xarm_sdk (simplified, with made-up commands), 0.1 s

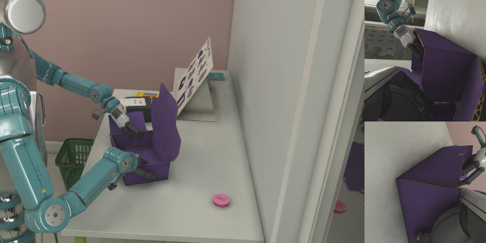R 498 -113 30, 75 -4 -66, 2 100 -4, 5, tips 15 37 123, 21 57 123, 4 57 125. L 499 118 58, 68 -14 -72, 1 98 -17, 5, tips 14 -36 124, 20 -55 127, 1 -57 125. Base. Camera 171 -1347 933, 29 83 -47, 95 -30 5
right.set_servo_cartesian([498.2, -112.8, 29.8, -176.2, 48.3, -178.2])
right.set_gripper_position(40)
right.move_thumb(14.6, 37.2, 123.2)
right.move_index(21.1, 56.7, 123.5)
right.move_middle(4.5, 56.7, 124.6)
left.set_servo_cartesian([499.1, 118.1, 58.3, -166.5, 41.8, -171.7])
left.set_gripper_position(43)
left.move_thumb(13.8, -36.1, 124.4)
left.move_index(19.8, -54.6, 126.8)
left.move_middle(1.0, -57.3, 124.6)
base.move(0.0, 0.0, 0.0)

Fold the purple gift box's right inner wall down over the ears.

right.set_servo_cartesian([497.5, -112.9, 21.4, -175.6, 48.6, -177.7])
right.set_gripper_position(0)
right.move_thumb(16.7, 52.7, 117.8)
right.move_index(20.1, 51.6, 121.5)
right.move_middle(4.0, 51.6, 121.8)
left.set_servo_cartesian([492.5, 123.8, 93.3, -167.3, 36.4, -173.2])
left.set_gripper_position(298)
left.move_thumb(14.8, -20.1, 123.4)
left.move_index(20.8, -73.6, 124.8)
left.move_middle(2.0, -73.3, 125.6)
base.move(0.0, -0.1, 0.0)
